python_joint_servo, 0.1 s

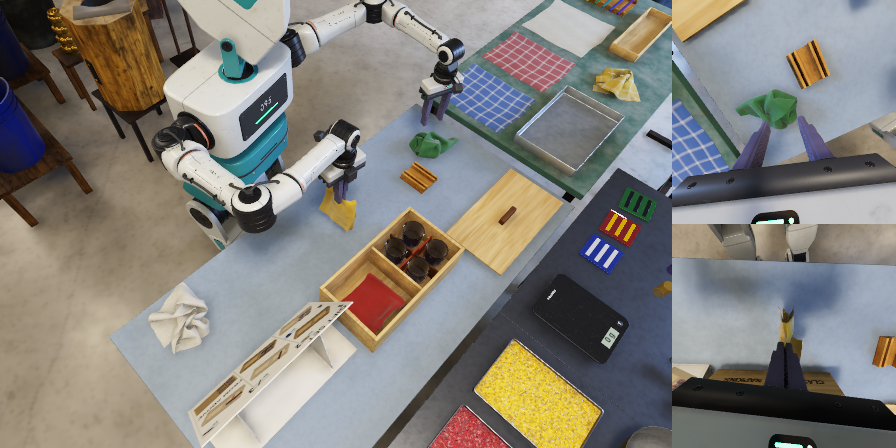R joints 100 15 -93 101 -80 88 -76, 395 -8 161, 0 0 -100, 33 94 0, 3. L joints 112 66 -113 84 99 -88 -15, 482 447 157, 1 0 -100, -53 -85 0, 52. Torso joints 369. Base. Camera 757 -686 1211, -26 48 -84, 85 53 4
right.servo_j([1.753, 0.268, -1.624, 1.759, -1.400, 1.537, -1.321])
right.gripper.move(0.003)
left.servo_j([1.962, 1.145, -1.977, 1.472, 1.735, -1.533, -0.270])
left.gripper.move(0.052)
torso.move(0.369)
base.move(0.000, 0.000, 0.000)

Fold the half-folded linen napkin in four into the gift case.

right.servo_j([1.787, 0.276, -1.594, 1.738, -1.360, 1.575, -1.310])
right.gripper.move(0.000)
